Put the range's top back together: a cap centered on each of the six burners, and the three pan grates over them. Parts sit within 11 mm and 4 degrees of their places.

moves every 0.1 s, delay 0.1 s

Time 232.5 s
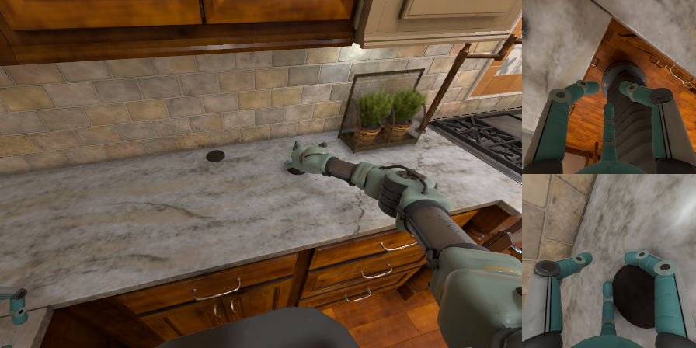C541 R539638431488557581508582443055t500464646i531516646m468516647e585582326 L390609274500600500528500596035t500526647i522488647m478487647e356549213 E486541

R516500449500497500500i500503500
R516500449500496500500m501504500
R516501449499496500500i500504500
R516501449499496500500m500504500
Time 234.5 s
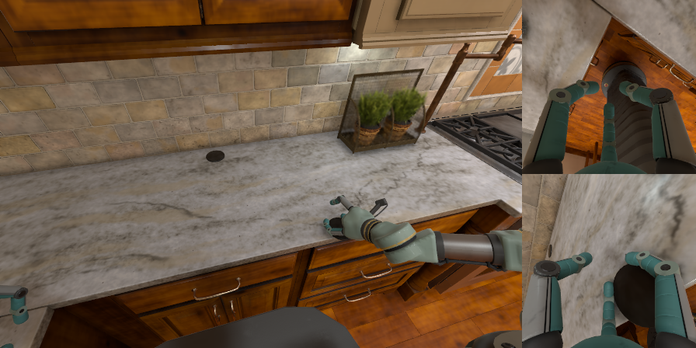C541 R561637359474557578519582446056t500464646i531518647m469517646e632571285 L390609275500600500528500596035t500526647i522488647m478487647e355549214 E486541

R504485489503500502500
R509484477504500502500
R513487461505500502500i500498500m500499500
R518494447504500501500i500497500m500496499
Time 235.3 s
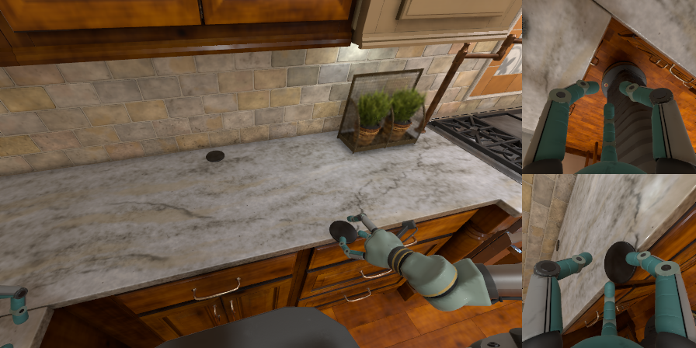C541 R568634338472551582516586452056t500464646i531518647m469519647e638562274 L390609275500600500528500596035t500526647i522488647m478487647e355549214 E486541

R501529495
R500520500
R500510500
hold
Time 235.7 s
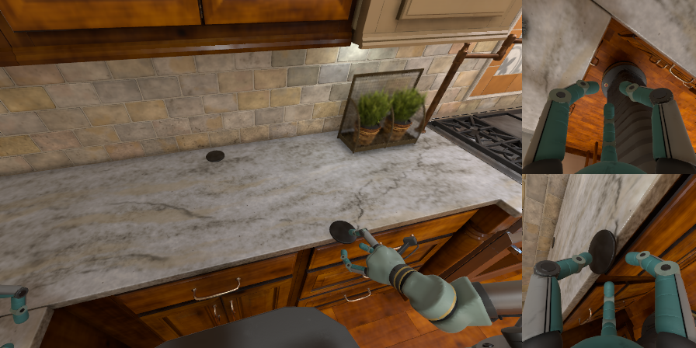C541 R569643336472550582516586452056t500464646i531518647m469518647e637567275 L390609275500600500528500596035t500526647i522488647m478487647e355549214 E486541

hold
hold
hold
R499499505t500504500i495497500m504497500
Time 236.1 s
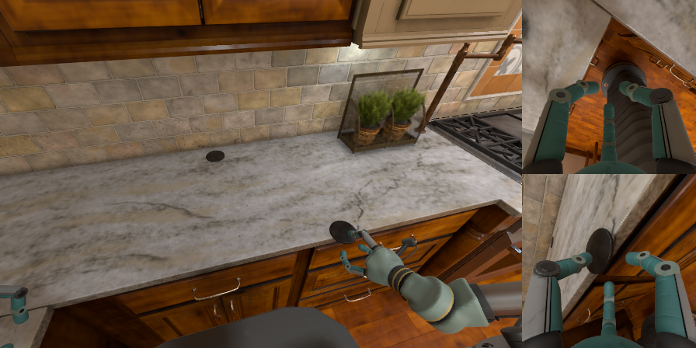C541 R569643336472550582516586452056t500464646i531518647m469518647e637568275 L390609275500600500528500596035t500526647i522488647m478487647e355549214 E486541

R498499511
R497499515t500504500i495497500m504497500
R496499515t500504500i495497500m504498500
R497499510t500504500i495497500m504498500
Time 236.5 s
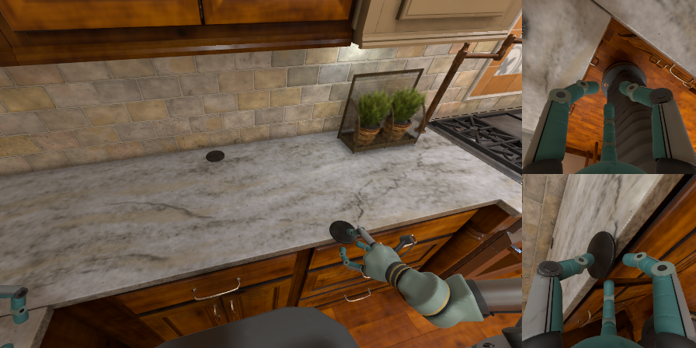C541 R568644339472550582516586452046t500468646i526515647m473515647e636569276 L390609275500600500528500596035t500526647i522488647m478487647e355549214 E486541

Rt500504500i495497500m504498500
Rt500504500i495497500m504498500
Rt500504500i495497500m504497500
Rt500504501i495497500m504497500
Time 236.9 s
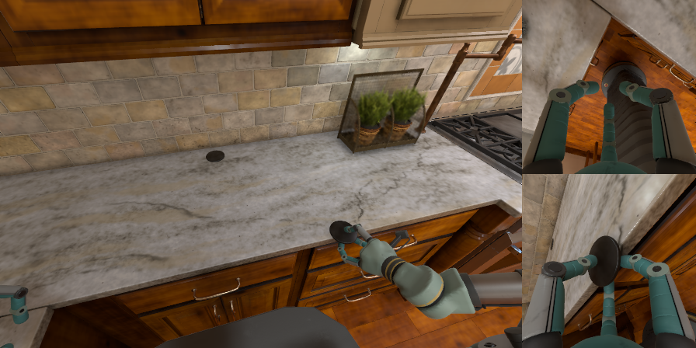C541 R567644341472550582516586452035t500473646i521512647m478513647e636569277 L390609275500600500528500596035t500526647i522488647m478487647e355549214 E486541

Rt500504501i495497500m504497500
Rt500505500i495497500m505498500
Rt500506500i495497500m505498500
Rt500506500i495497500m505498500
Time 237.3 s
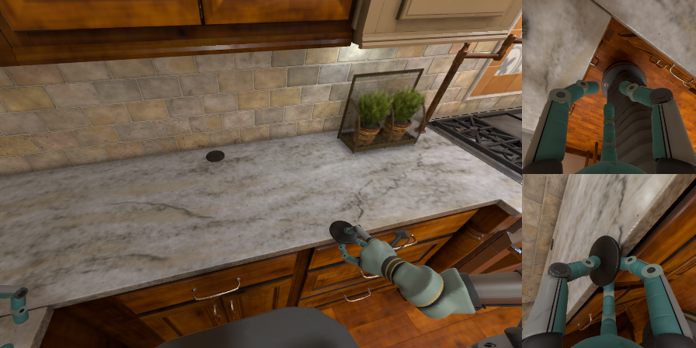C541 R567643341472550582516586452023t500478647i515509647m483510647e636569277 L390609275500600500528500596035t500526647i522488647m478487647e355549214 E486541

Rt500505500i495497500m505497500
Ri495497500m505497500
Rt500500499i494497499m505497500
Ri494496499m505497500
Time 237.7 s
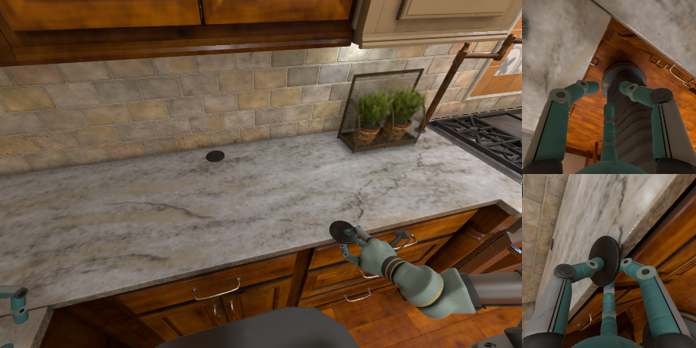C541 R567643341472550582516586452013t500482647i510507648m488507647e636569277 L390609275500600500528500596035t500526647i522488647m478487647e355549214 E486541

Ri494496498m505497499
Ri495496499m506496499
Rm505496499
Rt500505498i494495496m506496496
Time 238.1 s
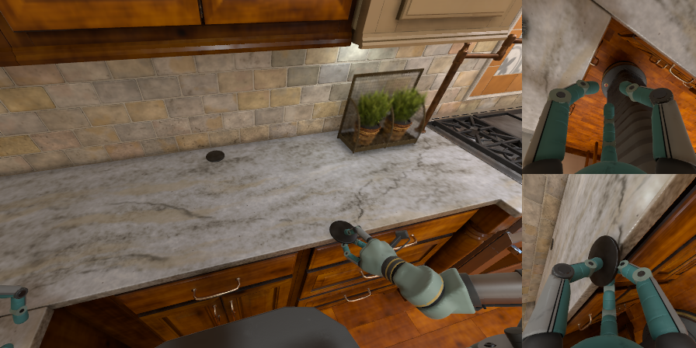C541 R567644341472550582516586452008t500481647i506504648m492505647e636569277 L390609275500600500528500596035t500526647i522488647m478487647e355549214 E486541

Rt500513494i484490488m515491489
Rt500521489i475486479m523487481
Rt500522488i475486479m524487480
R501494498m524488481
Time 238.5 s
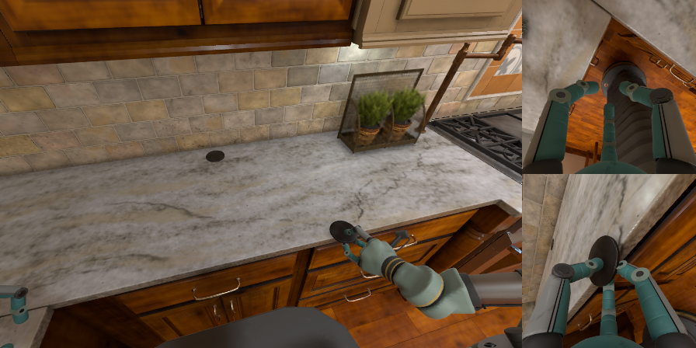C541 R567643341472550582516587453003t500483646i504502646m494503646e636569277 L390609275500600500528500596035t500526647i522488647m478487647e355549214 E486541

R501484497500500500500
R502473497
R501466498t500519490m524487481
R501463501
